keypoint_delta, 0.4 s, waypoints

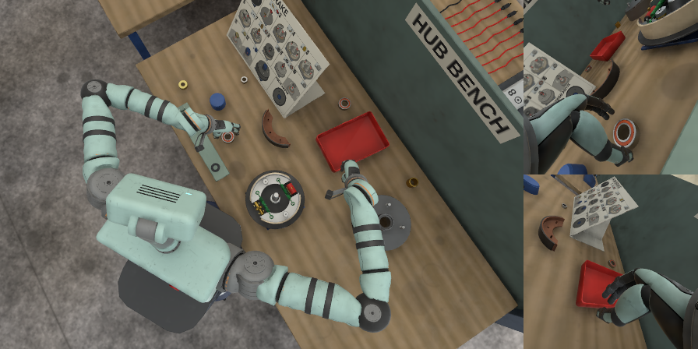R 266 1083 211, 0 100 0, 16 0 99, 16, tips 13 25 105, 20 53 105, 5 54 106. L -133 1196 382, 0 100 0, -96 0 -28, 60, tips 12 -3 104, 20 -76 106, 5 -76 105. Base. Camera 1235, 0 98 19, 100 0 0

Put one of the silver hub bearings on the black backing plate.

R500500500t499500500m500500500 L500522500505501500496500498t500500500i500500500m500500500 B500500500
